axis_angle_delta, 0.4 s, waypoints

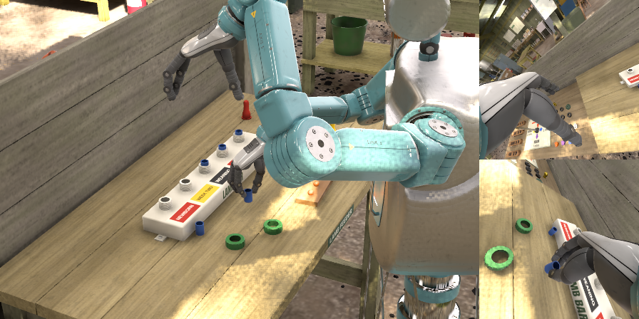R 457 -177 70, 0 0 -100, 88 47 0, 15, tips 15 32 125, 24 63 126, 7 63 126. L 458 250 530, 0 0 -100, -100 0 0, 96, tips 15 12 123, 21 -106 124, 4 -106 125. Base. Camera 180 1476 1087, 15 -86 -48, -99 -16 -2

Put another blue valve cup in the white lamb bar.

right position: 9.4 3.3 3.1; rotation: 0.04 -0.02 -1.00 8.3; gripper: 0.0; thumb: 0.1 0.5 -0.1; index: -0.1 -0.4 0.0; middle: -0.1 -0.3 0.0
